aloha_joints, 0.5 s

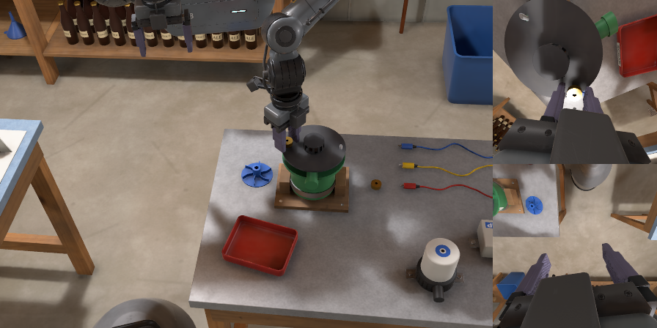R joints 140 33 -91 128 -84 50 -172, 299 -112 1158, 0 0 -100, 0 -100 0, 94. L joints 130 24 -129 113 -58 26 -149, 448 141 971, 0 0 -100, 61 -79 0, 34. Torso joints 579. Base. Camera 1409 34 1973, -67 1 -74, 8 100 -6
[2.276, 0.426, -2.252, 1.980, -1.007, 0.450, -2.592, 0.37, 2.451, 0.576, -1.586, 2.231, -1.458, 0.865, -3.008, 1.00, 0.579, 0.000, 0.000, 0.000]

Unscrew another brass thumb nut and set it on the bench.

[2.274, 0.427, -2.249, 1.979, -1.010, 0.449, -2.577, 0.00, 2.452, 0.576, -1.586, 2.231, -1.459, 0.865, -3.008, 1.00, 0.579, 0.000, 0.000, 0.000]
